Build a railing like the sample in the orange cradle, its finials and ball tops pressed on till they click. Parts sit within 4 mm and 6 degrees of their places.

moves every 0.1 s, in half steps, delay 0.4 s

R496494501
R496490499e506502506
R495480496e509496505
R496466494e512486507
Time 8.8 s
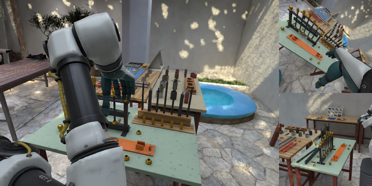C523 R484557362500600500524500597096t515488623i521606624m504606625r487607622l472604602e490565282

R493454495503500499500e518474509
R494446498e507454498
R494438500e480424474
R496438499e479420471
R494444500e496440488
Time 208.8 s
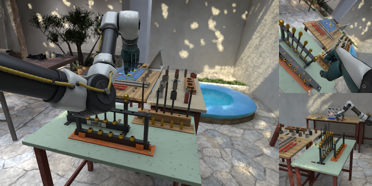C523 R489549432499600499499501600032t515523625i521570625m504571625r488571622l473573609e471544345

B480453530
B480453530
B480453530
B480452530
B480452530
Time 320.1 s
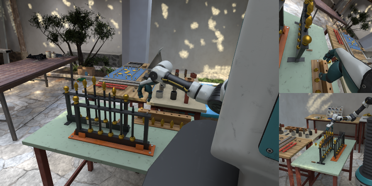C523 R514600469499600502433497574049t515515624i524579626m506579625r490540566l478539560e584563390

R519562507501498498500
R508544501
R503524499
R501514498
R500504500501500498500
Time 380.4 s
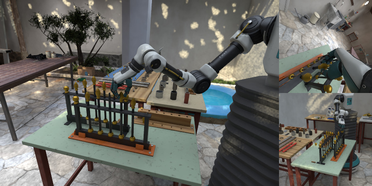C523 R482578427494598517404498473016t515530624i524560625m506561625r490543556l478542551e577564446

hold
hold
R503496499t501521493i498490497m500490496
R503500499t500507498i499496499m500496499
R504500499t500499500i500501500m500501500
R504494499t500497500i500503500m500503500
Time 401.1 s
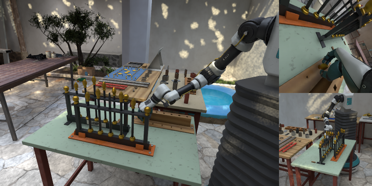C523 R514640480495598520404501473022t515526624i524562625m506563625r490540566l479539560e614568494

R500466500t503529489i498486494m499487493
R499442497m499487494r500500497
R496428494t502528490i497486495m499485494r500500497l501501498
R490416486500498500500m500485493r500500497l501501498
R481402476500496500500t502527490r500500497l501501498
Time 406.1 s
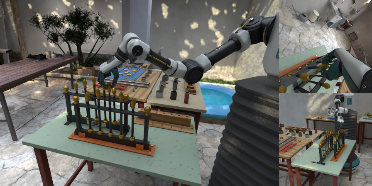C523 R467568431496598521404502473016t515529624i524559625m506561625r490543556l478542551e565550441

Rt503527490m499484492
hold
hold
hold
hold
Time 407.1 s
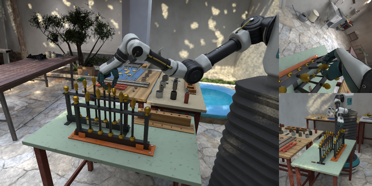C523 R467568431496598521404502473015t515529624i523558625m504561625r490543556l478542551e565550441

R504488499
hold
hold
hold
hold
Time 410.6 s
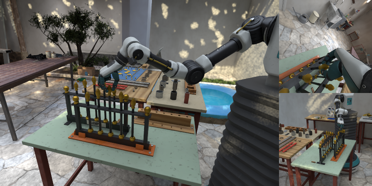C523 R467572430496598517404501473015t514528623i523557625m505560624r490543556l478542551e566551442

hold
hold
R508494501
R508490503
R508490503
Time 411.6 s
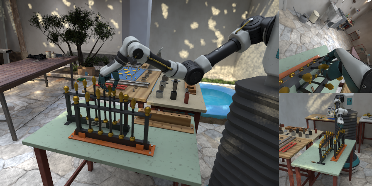C523 R468571430497598518404502473015t515529624i523558625m504560625r490543556l478542551e566551442

R503498499t499500500i500499500m500499500
Rt500498500i500502500m500502500
R504494499t500496500i500504500m499504500
R504480499t500491500i500514500m500511500r500499502l500499501
R503462499t500488500i501519499m501517499r500497503l501498505
R503442497t500492500i500515499m502513499r500498506l500499503
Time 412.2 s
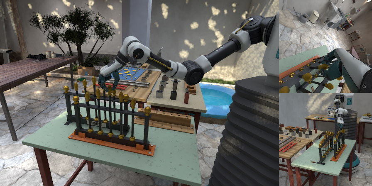C523 R468571430497598518404501473017t515528624i524558625m505561625r490543556l478542551e566551443

R505428493i500506500m501506500r500499504l501498506
R507412488m501500500
R509406480r500501504
R513408475499500502500l500500502
R518414473r500500502
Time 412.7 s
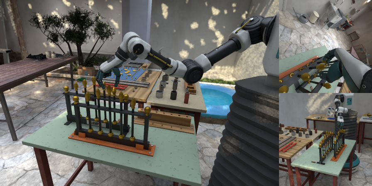C523 R468566430497598518404502473045t515517624i524576625m505577625r490540559l478540554e564549442

R519432477r500500502l500500501
R515450482r500499501
R510472491500500500500
hold
R504496499
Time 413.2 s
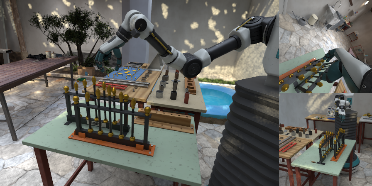C523 R470544425496598517404500473046t515516624i524577625m506577625r490541565l479539559e560540436

hold
hold
hold
hold
hold
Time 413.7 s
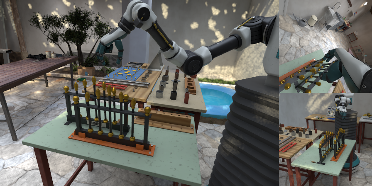C523 R472538423496598517404500473046t515516624i524577625m506577625r490540566l479539559e559538433

hold
hold
hold
hold
hold
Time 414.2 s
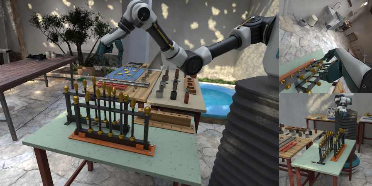C523 R472538423496598517404500473046t515516624i524577625m506577625r490540566l479539559e559538433

done
